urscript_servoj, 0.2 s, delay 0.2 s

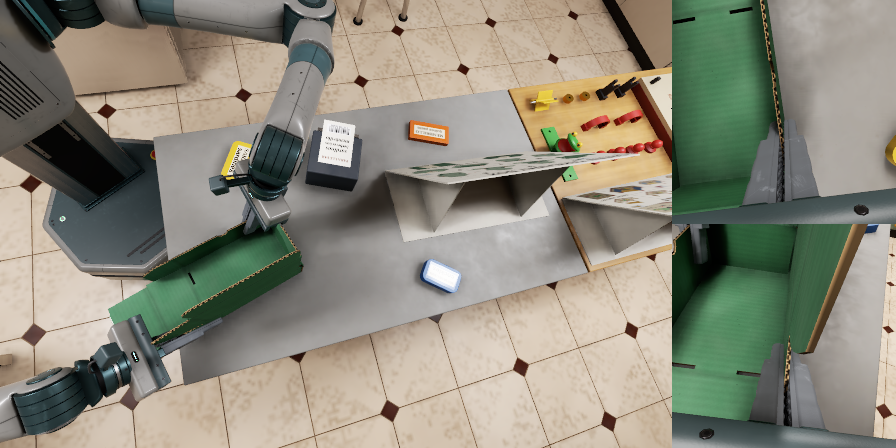R joints 69 35 -72 100 93 -44 -23, 663 23 36, 20 81 -55, 97 -24 0, 2. L joints 84 50 -76 109 101 -86 -45, 563 202 47, -5 -31 -95, -97 24 -2, 3. Torso joints 547. Base. Camera 775 119 769, -11 30 -95, 70 70 14
servoj([1.2057, 0.6181, -1.2507, 1.7432, 1.6249, -0.7702, -0.3989]) # right
rq_move(250) # right
servoj([1.4664, 0.8696, -1.3316, 1.8968, 1.7622, -1.5006, -0.7852]) # left
rq_move(250) # left
set_torso([0.547])
set_base([0.000, 0.000, 0.0000])

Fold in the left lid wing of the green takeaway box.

servoj([1.2351, 0.5367, -1.3116, 1.7493, 1.4626, -0.7154, -0.1948]) # right
rq_move(255) # right
servoj([1.4527, 0.9414, -1.3172, 1.8297, 1.7871, -1.5393, -0.9688]) # left
rq_move(255) # left
set_torso([0.545])
set_base([0.000, 0.000, -0.0001])
